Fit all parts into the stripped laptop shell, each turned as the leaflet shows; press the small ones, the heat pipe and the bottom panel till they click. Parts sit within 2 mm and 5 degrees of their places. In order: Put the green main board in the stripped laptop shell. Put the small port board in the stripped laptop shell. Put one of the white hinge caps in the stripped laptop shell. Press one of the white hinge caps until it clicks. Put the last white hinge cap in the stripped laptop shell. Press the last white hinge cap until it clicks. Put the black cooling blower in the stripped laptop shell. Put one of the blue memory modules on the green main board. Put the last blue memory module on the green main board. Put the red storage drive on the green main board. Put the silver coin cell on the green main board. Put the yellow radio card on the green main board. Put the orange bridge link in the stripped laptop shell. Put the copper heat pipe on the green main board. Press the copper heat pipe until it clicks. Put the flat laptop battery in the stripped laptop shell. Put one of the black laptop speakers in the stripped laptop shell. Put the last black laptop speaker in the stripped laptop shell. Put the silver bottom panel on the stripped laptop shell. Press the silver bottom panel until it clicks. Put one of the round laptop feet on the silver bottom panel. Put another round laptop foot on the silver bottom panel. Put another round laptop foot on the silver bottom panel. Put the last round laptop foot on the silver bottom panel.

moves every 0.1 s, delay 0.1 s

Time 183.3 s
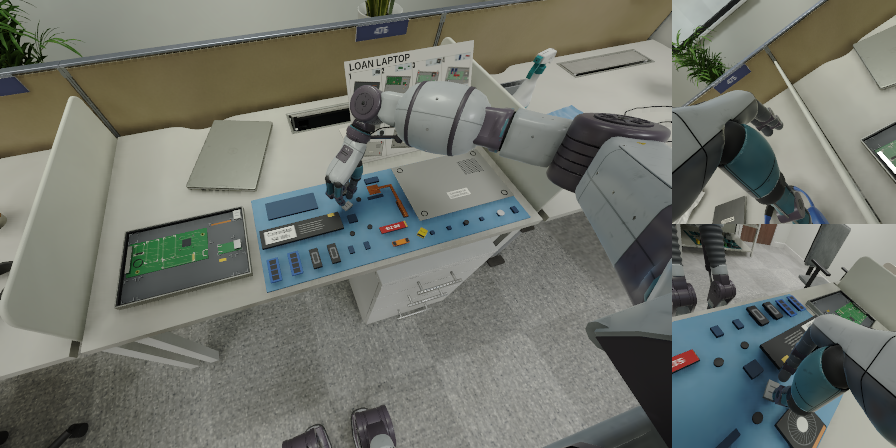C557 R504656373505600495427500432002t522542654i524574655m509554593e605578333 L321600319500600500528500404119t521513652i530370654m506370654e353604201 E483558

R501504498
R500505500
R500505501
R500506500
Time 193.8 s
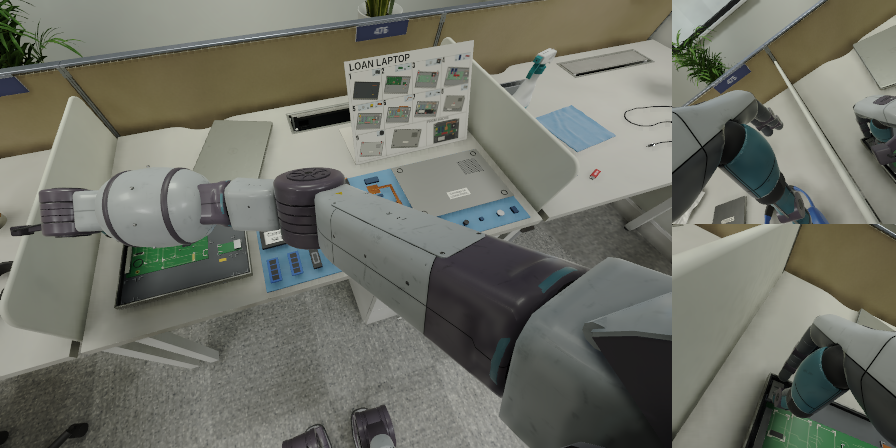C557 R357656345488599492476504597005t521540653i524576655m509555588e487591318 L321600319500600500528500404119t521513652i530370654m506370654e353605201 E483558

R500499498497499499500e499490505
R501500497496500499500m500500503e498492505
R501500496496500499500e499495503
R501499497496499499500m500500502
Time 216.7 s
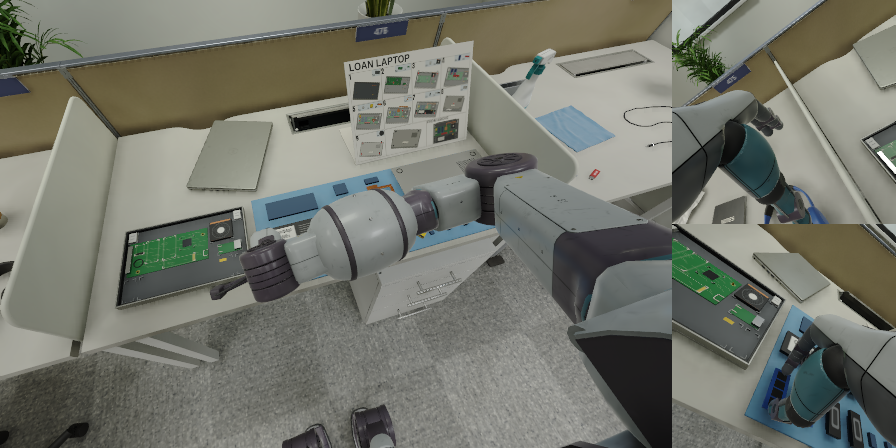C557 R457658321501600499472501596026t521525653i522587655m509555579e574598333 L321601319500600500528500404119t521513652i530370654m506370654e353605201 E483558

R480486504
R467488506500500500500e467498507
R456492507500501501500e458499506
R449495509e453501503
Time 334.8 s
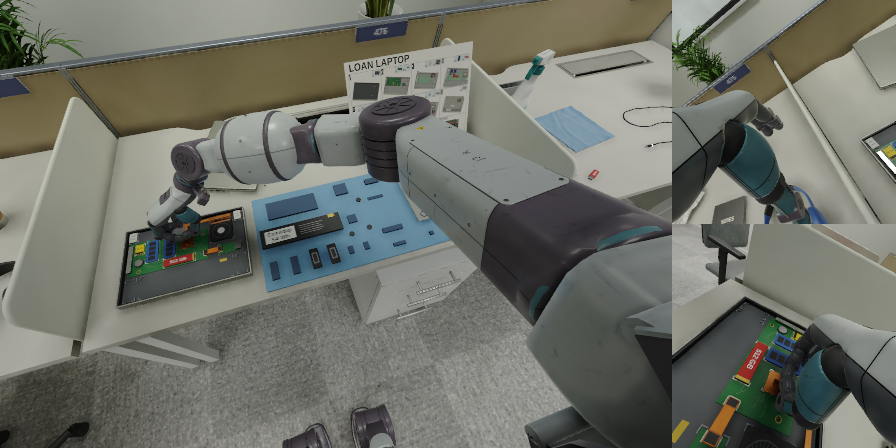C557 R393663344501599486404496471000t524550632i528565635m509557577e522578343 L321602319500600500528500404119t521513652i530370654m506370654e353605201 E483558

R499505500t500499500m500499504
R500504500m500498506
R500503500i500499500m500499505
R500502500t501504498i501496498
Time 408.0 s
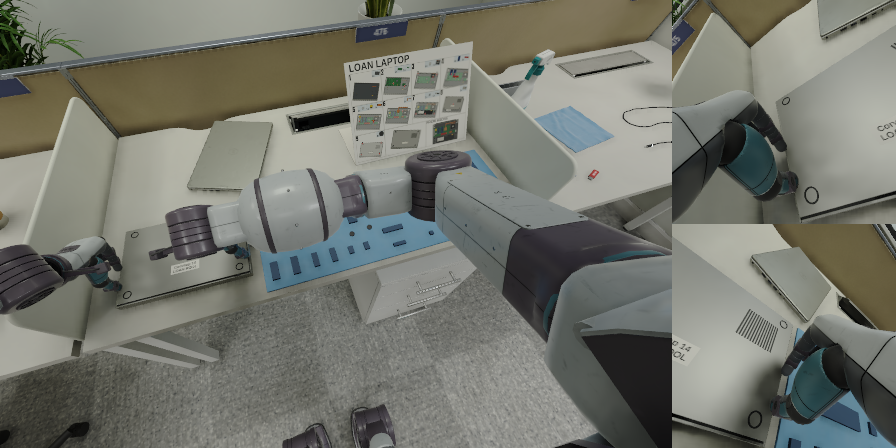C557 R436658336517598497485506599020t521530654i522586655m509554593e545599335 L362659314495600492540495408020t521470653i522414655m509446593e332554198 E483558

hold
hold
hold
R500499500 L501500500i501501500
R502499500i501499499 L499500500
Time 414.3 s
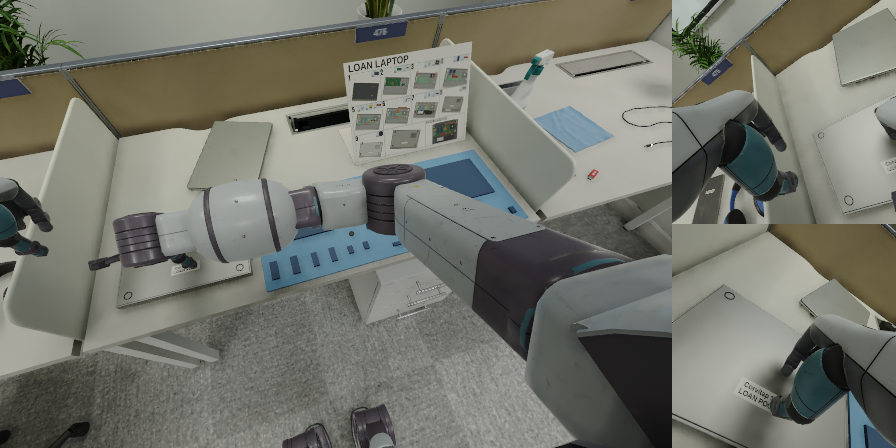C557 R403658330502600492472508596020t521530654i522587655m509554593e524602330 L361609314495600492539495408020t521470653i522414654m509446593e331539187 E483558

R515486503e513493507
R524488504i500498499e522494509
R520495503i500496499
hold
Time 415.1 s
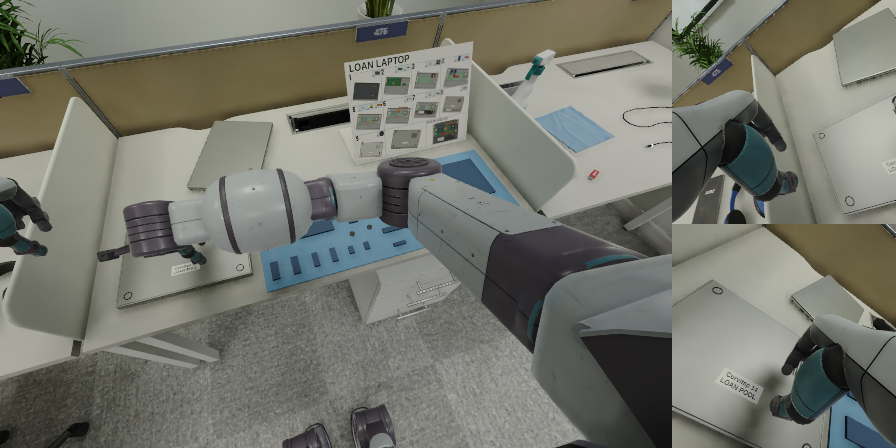C557 R411653330503599490472510596020t521530654i522587655m509554593e531600333 L361609314495600492539495408020t521470653i522414654m509446593e332538186 E483558

Rt501499500i500501500
Rt500490502i499512502
Rt500475502i499526502
Rt500465499i499536498
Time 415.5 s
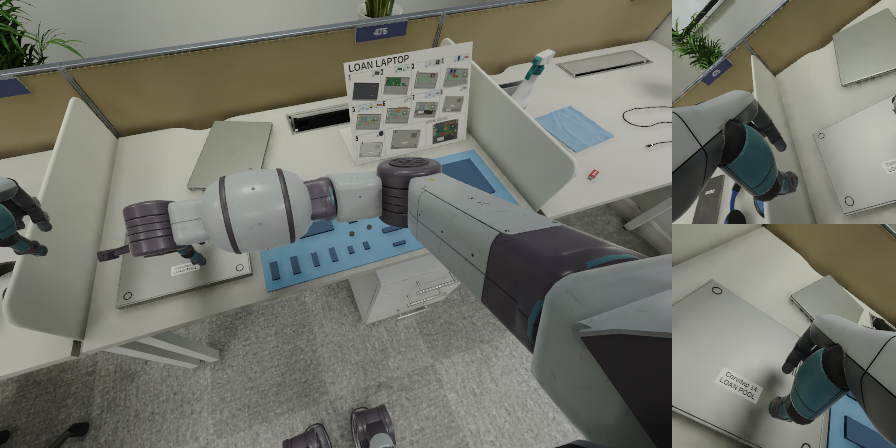C557 R411653330503599490472510596039t521518656i521601657m509554593e531600333 L361609314495600492539495408020t521470653i522414654m509446593e331538186 E483558

Rt501468496i501529495
Ri501515496
hold
hold
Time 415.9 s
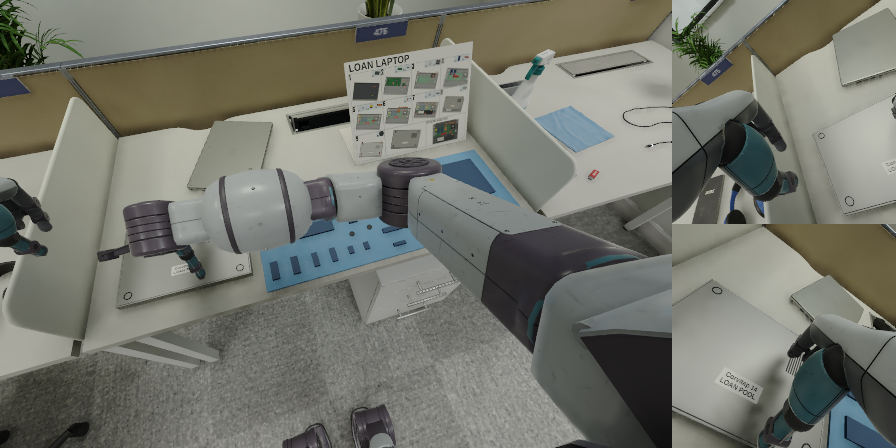C557 R411653330503599490472510596082t522487652i522625654m509554593e531600333 L361609314495600492539495408020t521470653i522414654m509446593e331538186 E483558

hold
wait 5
R514500502t499508501i499497500 L493497492500501500500
R530500504500500501500t499512501i499493500 L486492482501501499500
R544500506t500513501i500492500e545499506 L479487472502502499500
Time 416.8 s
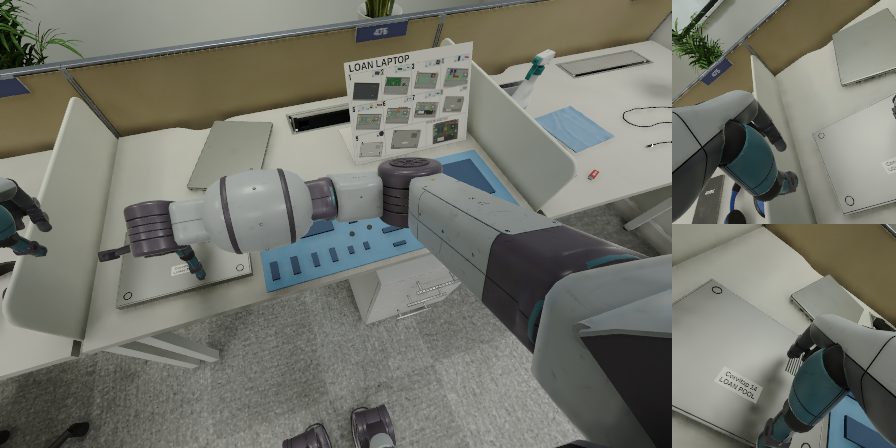C557 R415653331503599490472510596075t521491653i522620656m509554593e538601333 L359608311495600492538495408020t521470653i522414654m509446593e333536181 E483558

R551500506501500501500t500511501i500493499e551497506 L475484466502503499500
R554500507501501501500t500510500i500493499e556496504 L471483462502503499500
R555502507501501501500t500511500i500491500e558496500 L469483461502503498500
R555501509501500501500t500510496i500490496e559493498 L468482460502503498500
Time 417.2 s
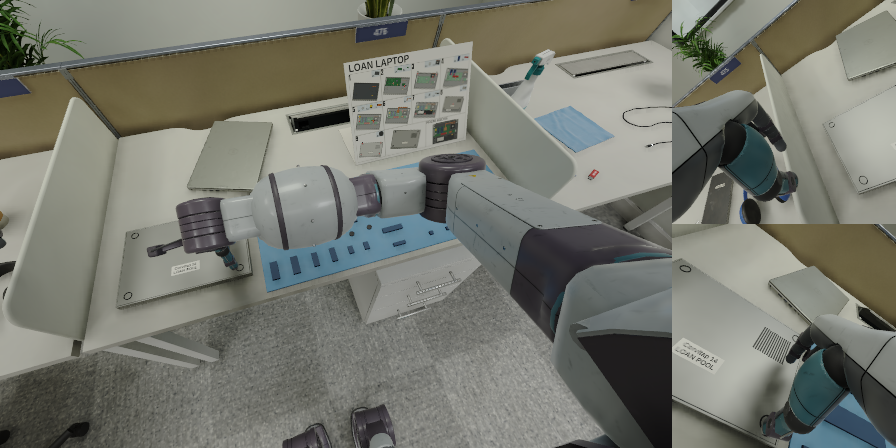C557 R436653334500600492473508596055t521506653i521610655m509554593e560599335 L348602298496600496535497406020t521470653i522414654m509446593e339526160 E483558

R555501509500500501500t501510489i501490490e559492496 L468483460502503498500
R556501508500500501500t502510484i502491485e559490494 L469484462502503498500
R555501508501500501500t502507486i503492485e559488491 L471484465502503498500
R555501508t501507491i502491491e559485487 L477487471501503498500
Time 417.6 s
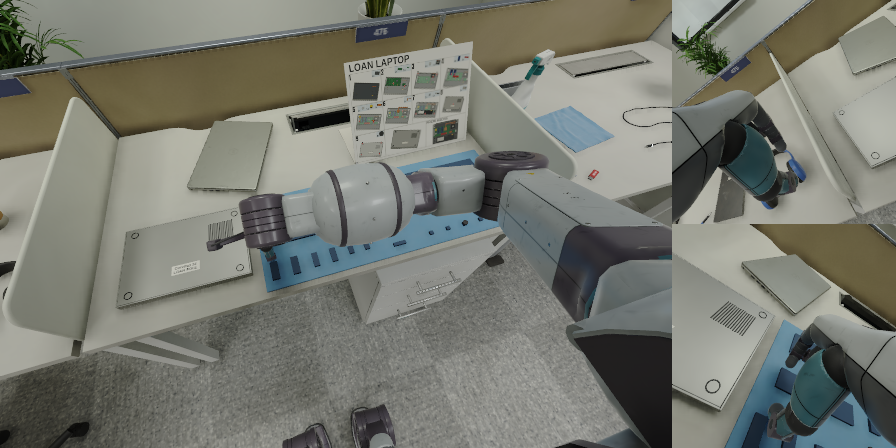C557 R459654337498600493473506596033t523521640i523595641m509554593e586595332 L335594281498600499530500405020t521470653i522414654m509446593e349517142 E483558

R555501509501501501500t501508495i502491496e558483484 L482490479
R555501509t500510497i501490499e558481482 L490495489
R555502508500500501500t500508499i501490500e557480479 L496499497500500500500
R555500509501500501500i500495500e556476477
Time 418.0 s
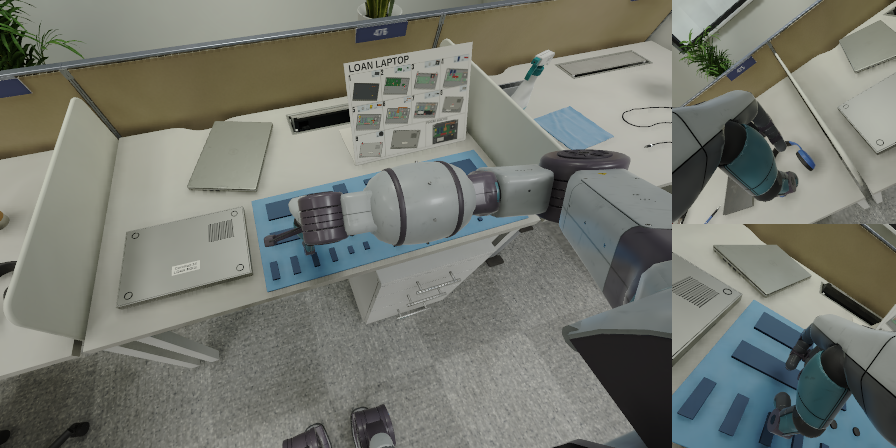C557 R482654341496600495473504596017t524531633i526583635m509554593e611587325 L329591274500600500528500404020t521470653i522414654m509446593e352515138 E483558

R555501508t500505500i500495500e554474474 L500500500
R555501508501501501500t500507500i500496500e552472472
R555501508500501502500t500498499i500497499m500500499
R555500508500500502500t501504497i502491496m500500497
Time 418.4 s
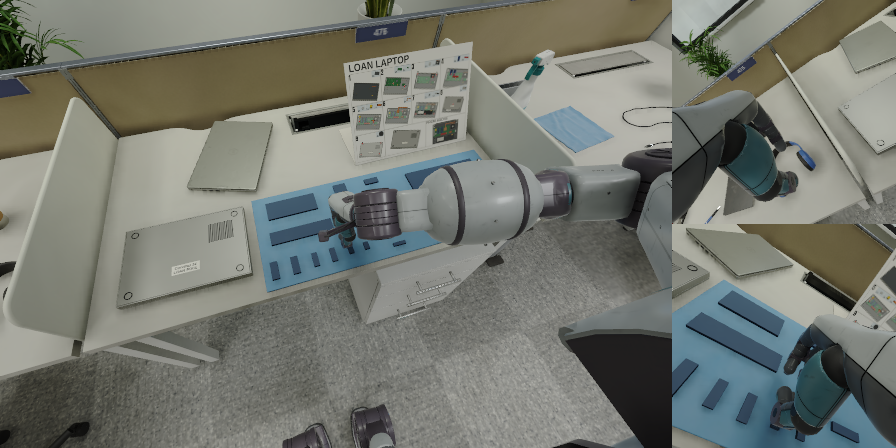C557 R506655344495600497474502596007t524538633i526577635m509554593e633576312 L329591274500600500528500404020t521470653i522414654m509446593e352515137 E483558

R555500509501500501500t500499500i500499500m500501500
R556501508501500501500t500502501
R556501508501501502500t500502502e536463465
R556500508t501505498i501496498m500500499
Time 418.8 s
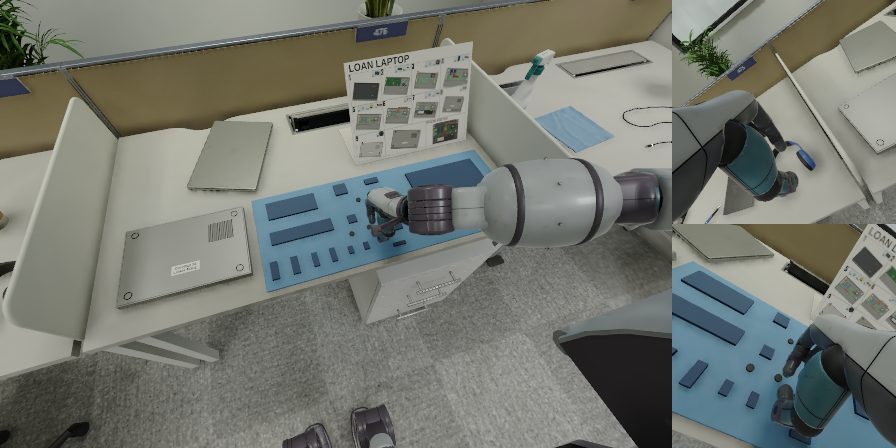C557 R529654348493600498474500596006t524538633i527575635m509555593e650562297 L329591274500600500528500404020t521470653i522414654m509446593e352515137 E483558

R555501509501500501500t501511495i502489495m500499496
R555501509501500501500t500500501i500502501m500499500
R555501508501500502500m500500502
R555500508501501502500t499495503
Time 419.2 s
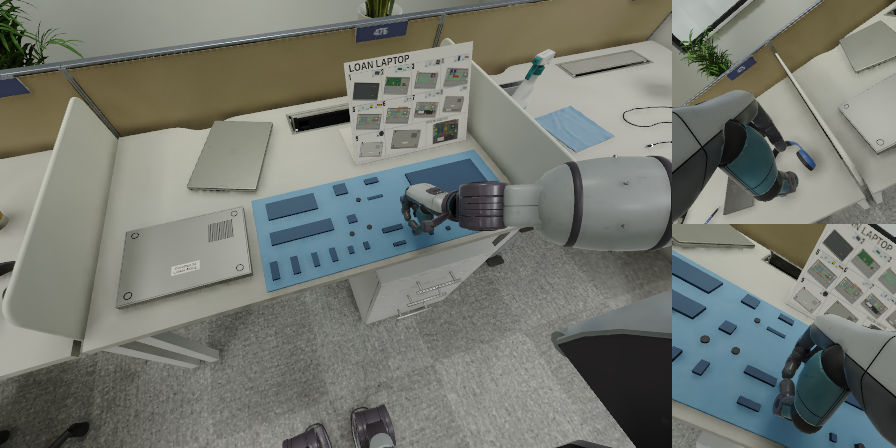C557 R553655351491600499474498597000t525544632i527571634m509554591e661547282 L329591274500600500528500404020t521470653i522414654m509446593e353515137 E483558

R555501508
R555502509501500501500
R554503509501500502500
R551506507
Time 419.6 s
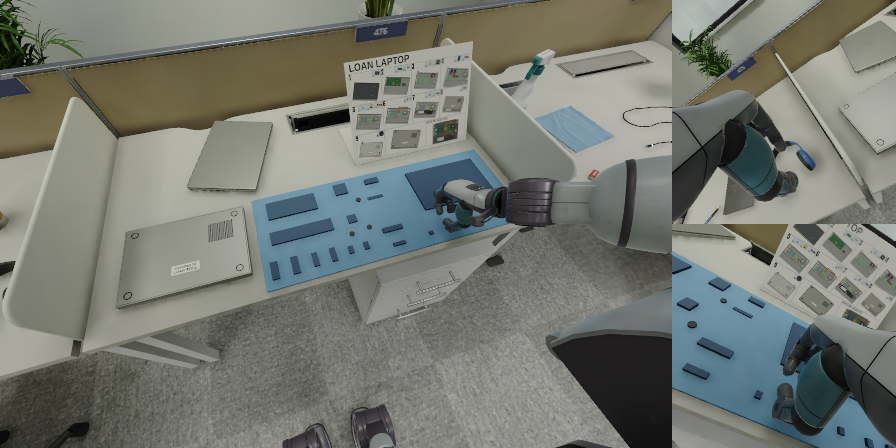C557 R576655355489599501474496597004t524541633i527576635m509554593e666536271 L329591274500600500528500404020t521470653i522414654m509446593e353515137 E483558

R546508506501501501500
R533512505
R520514503
R508511502
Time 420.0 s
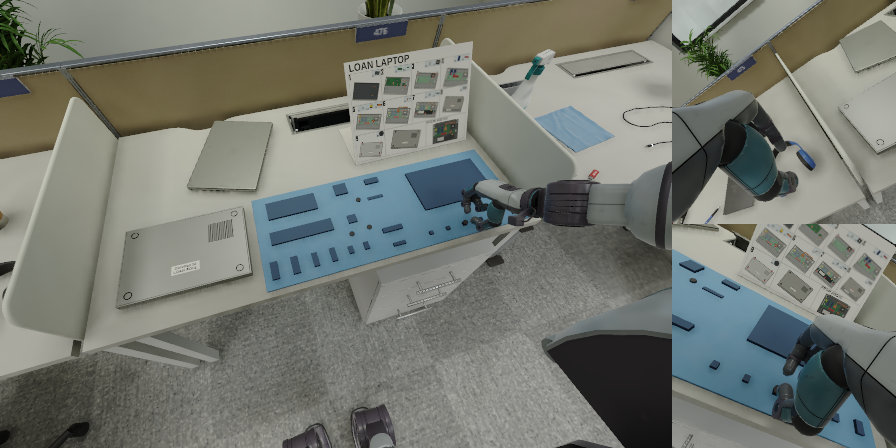C557 R593659357487599502475495597004t524541633i527576635m509554593e667532268 L329591274500600500528500404020t521470653i522414654m509446593e352515137 E483558

R503504501500500500500
R500500500
hold
hold
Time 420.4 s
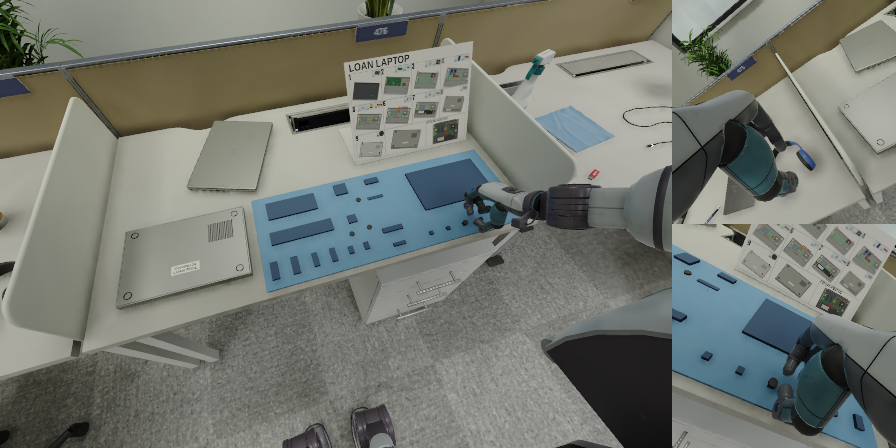C557 R594661357487599502475495597004t524541633i527576635m509554593e667533268 L329591274500600500528500404020t521470653i522414654m509446593e353515137 E483558

R498501500
R496502500
R495502500
R495503500
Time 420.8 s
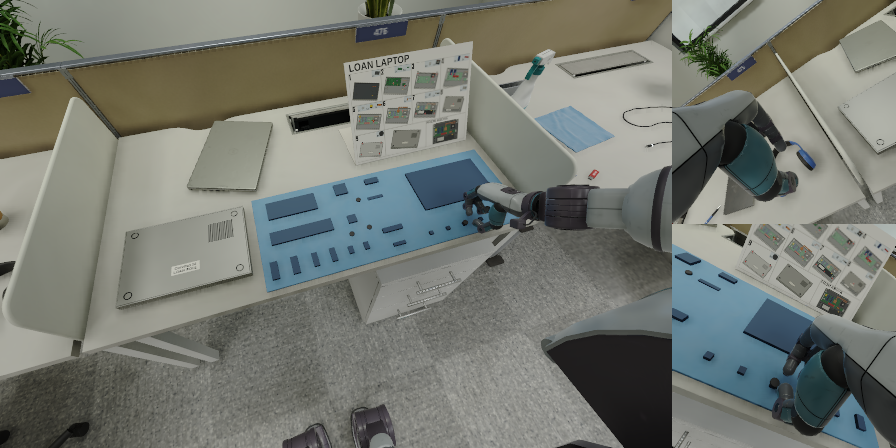C557 R593662357487599502475495597004t524541633i527576635m509554593e666533269 L329591274500600500528500404020t521470653i522414654m509446593e352515137 E483558

R496504500
R497505500
R498505500
R499505500
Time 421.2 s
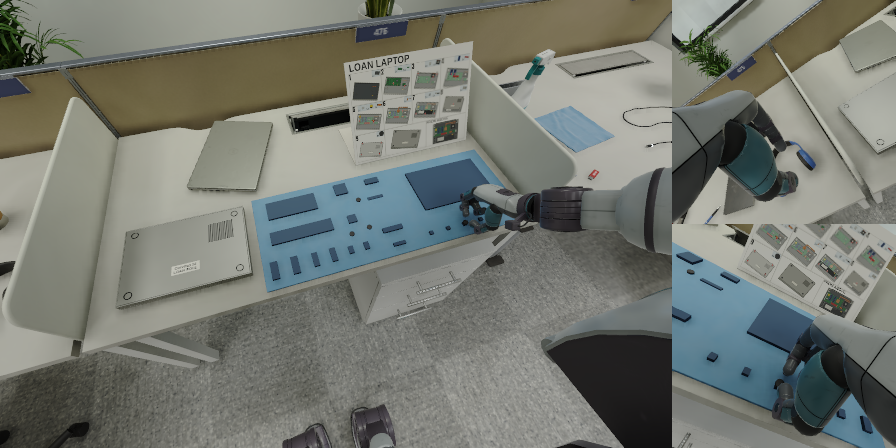C557 R592663357487599502475495597004t524541633i527576635m509554593e666535270 L329591274500600500528500404020t521470653i522414654m509446593e352515137 E483558

R500505500
R500506500
hold
R500502500
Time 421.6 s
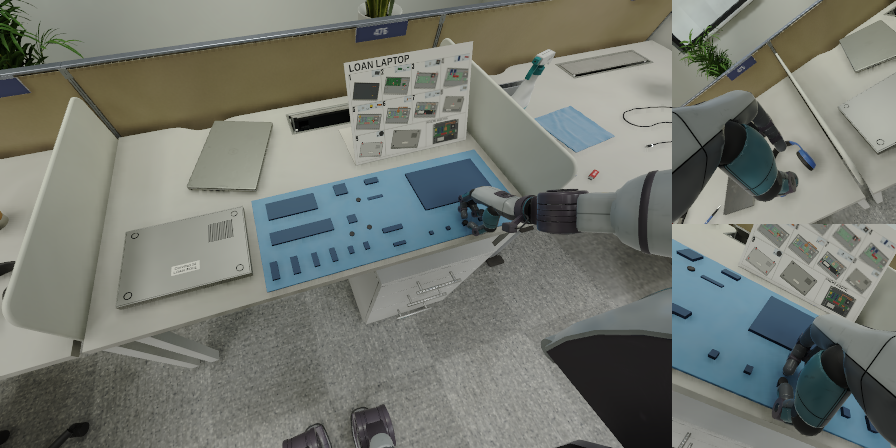C557 R591666357487599502475495597004t524541633i527576635m509554593e666536271 L329591274500600500528500404020t521470653i522414654m509446593e352515137 E483558

hold
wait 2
Rt500505500i500496500
Rt500506500i500495500
Ri500495500
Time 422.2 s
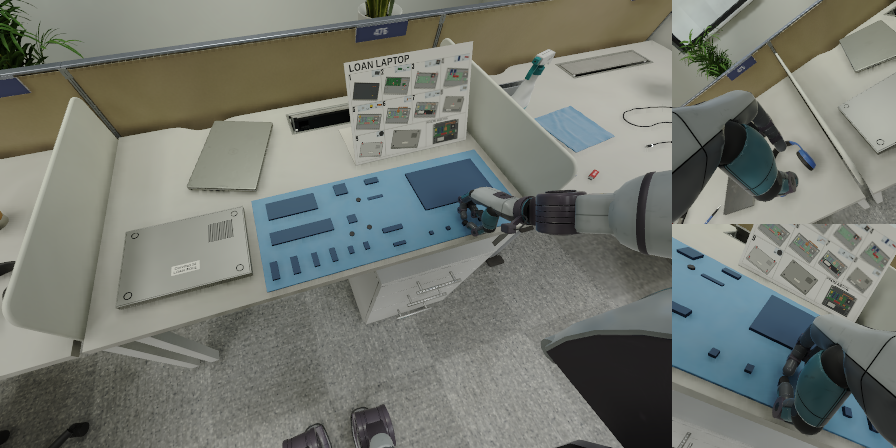C557 R591666357487599502475495597000t524544634i527573636m509554593e666536271 L329591274500600500528500404020t521470653i522414654m509446593e352515137 E483558

Rt500500499i500499499
R500501500t501502498i501497498m500500498
Rm500499496
Rt501504498i501497498
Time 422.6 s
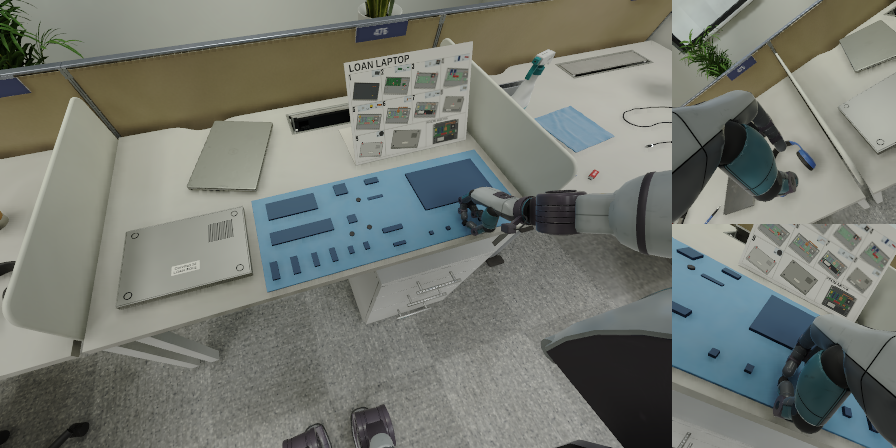C557 R591666357487599502475495597000t524544633i527572635m509554591e666536271 L329591274500600500528500404020t521470653i522414654m509446593e352515137 E483558

Rt500504498i500496498m500500496
Ri500497499m500500496
Rt500502499i500498499m500500496
Rm500500497
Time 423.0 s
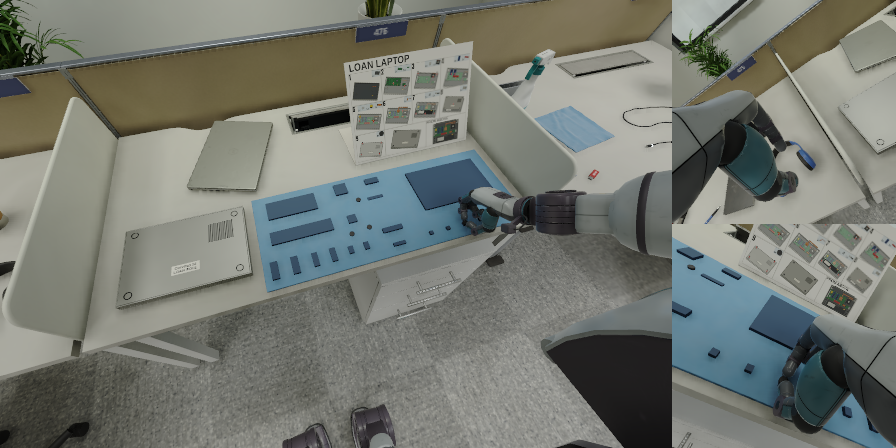C557 R591666357487599502475495597000t524544633i527572635m509554586e666536271 L329591274500600500528500404020t521470653i522414654m509446593e353515137 E483558

Rm500501498
Ri500498500m500501500
hold
hold
R499493501
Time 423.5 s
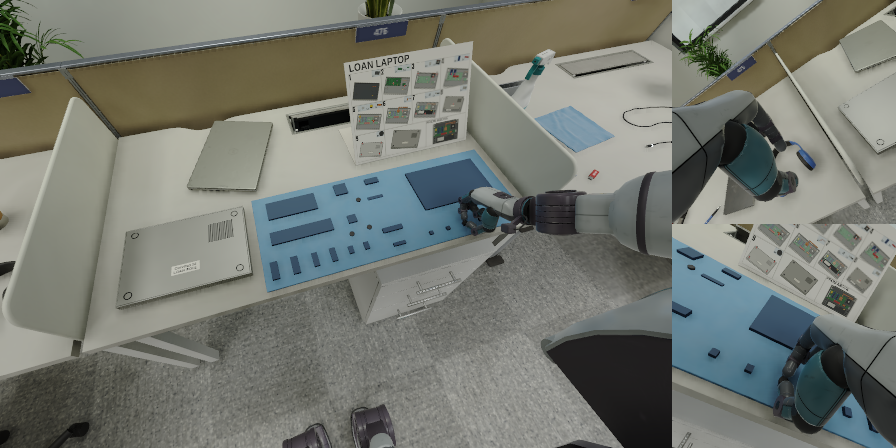C557 R591666357487599502475495597000t524544633i527572635m509555585e666536271 L329591274500600500528500404020t521470653i522414654m509446593e353515137 E483558

R494486502t500503499i500497499m500500499
R480483508
R465486512
R455491513
